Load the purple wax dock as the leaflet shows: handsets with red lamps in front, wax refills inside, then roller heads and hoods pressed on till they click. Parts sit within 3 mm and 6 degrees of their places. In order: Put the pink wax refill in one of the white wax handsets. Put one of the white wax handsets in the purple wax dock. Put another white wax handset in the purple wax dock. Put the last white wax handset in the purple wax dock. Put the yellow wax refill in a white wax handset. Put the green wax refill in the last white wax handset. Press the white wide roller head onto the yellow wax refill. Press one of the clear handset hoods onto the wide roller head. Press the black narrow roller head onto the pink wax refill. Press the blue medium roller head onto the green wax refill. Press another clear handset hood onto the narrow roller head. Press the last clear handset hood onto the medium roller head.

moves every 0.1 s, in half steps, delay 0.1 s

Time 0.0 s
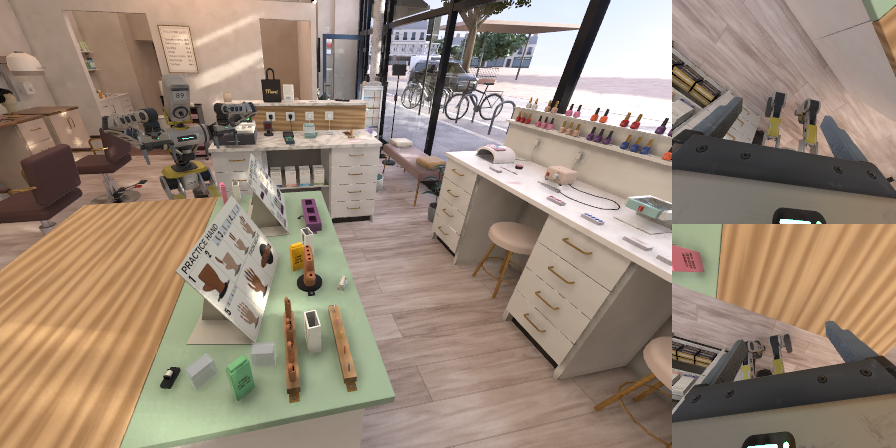C530 R289617590500600500429500430110e224580617 L337623686500600500429500429110e358579754

hold
R500496500 L500496500
R500488500e500488500 L500488500e500488500
R500476500e500474500 L500476500e500476500
R500466500e500464500 L500466500e500464500
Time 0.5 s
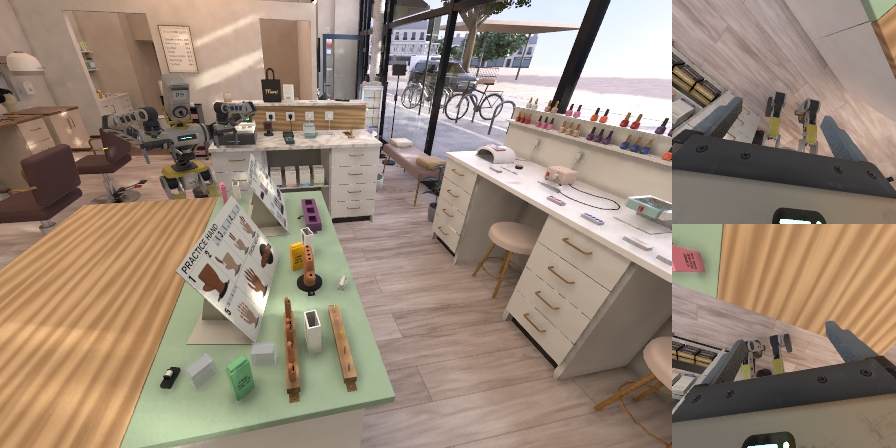C530 R289615590500600500429500429110e224579617 L337621686500600500429500429110e358578754

R500456500e500460500 L500458500e500460500
R500446500e504454502 L500446500e499454498
R500448500e503454503 L500448500e499454498
R500454500e501456502 L500454500e500456500
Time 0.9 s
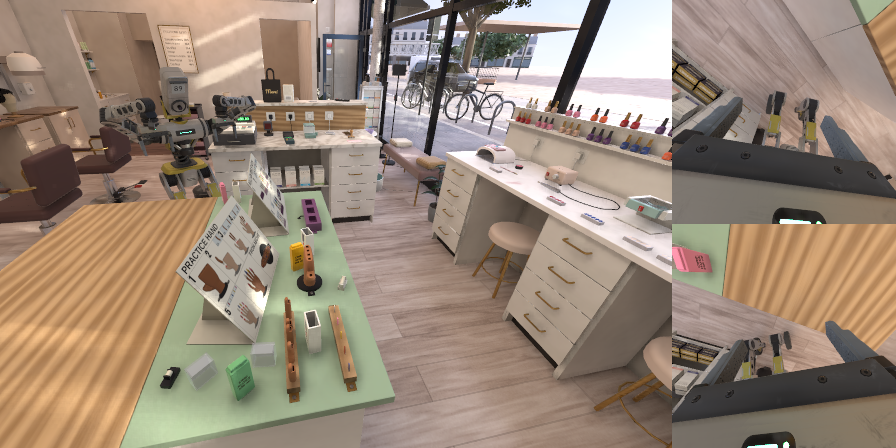C530 R289604590500600500429500429110e224568617 L337609686500600500429500429110e358567754

R500460500e500458500 L500460500e500458500
R500462500e499460498 L500462500e500458500
R500460500e499460498 L500460500e500458500
R500458500e500458500 L500458500e500458500
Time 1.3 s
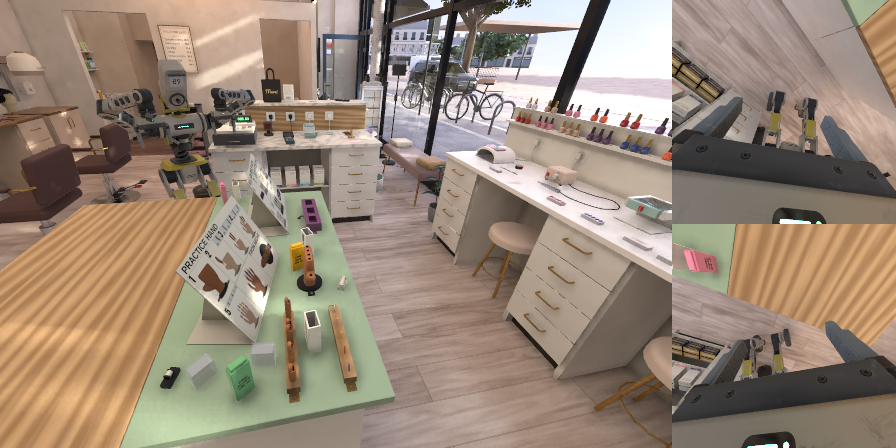C530 R289595590500600500429500429110e224559617 L337601686500600500429500429110e358558754

R500458500e500458500 L500458500e500458500
R500458500e500458500 L500458500e500458500
R500458500e500458500 L500458500e500458500
R500460500e500458500 L500460500e500460500
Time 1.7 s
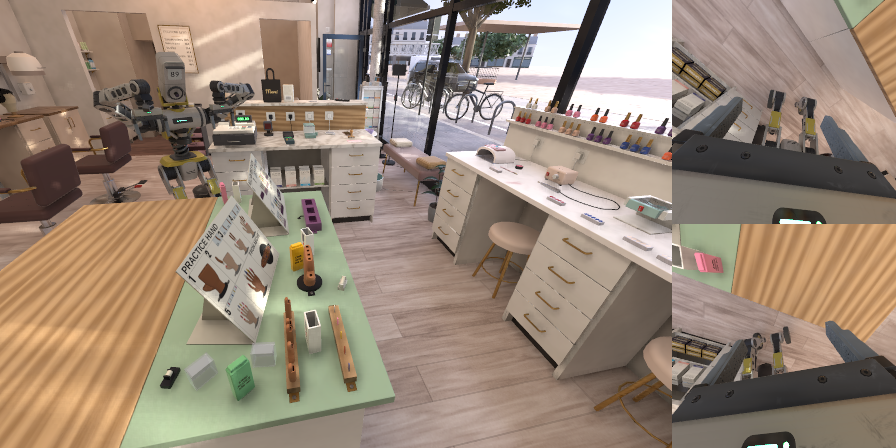C530 R289586590500600500429500430110e224550617 L337592686500600500429500429110e358549754

R500460500e500460500 L500460500e500460500
R500460500e500460500 L500460500e500460500
R500460500e500460500 L500460500e500460500
R500462500e500460500 L500462500e500460500
